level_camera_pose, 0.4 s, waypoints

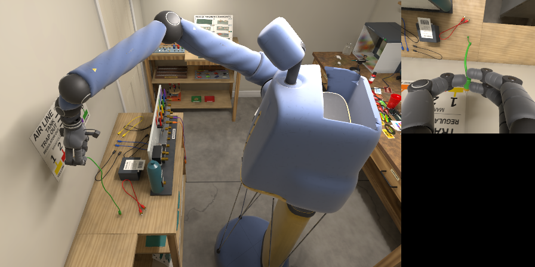R -474 762 664, -16 99 0, 2 0 -100, 1, tips 0 -14 159, 15 6 160, -15 12 161. Base. Camera 2076, 0 69 73, 100 0 0
R382691416484599500502500400001t500500500i500500500m500500500 B500500500

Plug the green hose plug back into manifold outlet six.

R382678416483599500502500400000t500514491i500488493m500488493
